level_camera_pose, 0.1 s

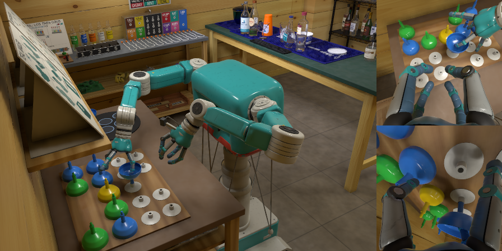R -311 799 1076, -19 87 -45, 88 -5 -47, 103, tips 0 -57 123, 96 0 108, 0 60 122, -96 0 108. L -111 685 995, -64 77 -8, -63 -45 64, 36, tips 0 24 123, 25 0 123, 0 -25 123, -24 0 123. Base. Camera 871, -2 49 87, 100 5 0
R422700519481587455588495453103t500500500i500500500m500500500r500500500 L472671499436577492437455564036t500500500i500500500m500500500r500500500 B500500500

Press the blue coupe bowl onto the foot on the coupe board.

R425693517478588458588500453096i499500500m500492503r501500500 L472671498436577492437455563036
